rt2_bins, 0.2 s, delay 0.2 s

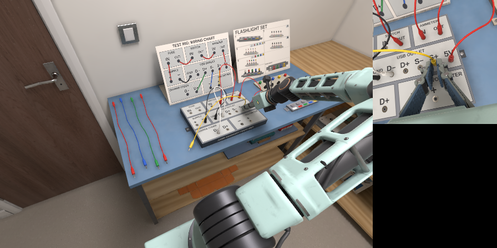R 473 -437 64, 59 0 -81, 1 -100 0, 10. Base. Camera -9 104 683, 61 -27 -75, -41 -91 0

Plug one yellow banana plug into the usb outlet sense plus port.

0 128 128 128 129 128 128 208 128 128 128
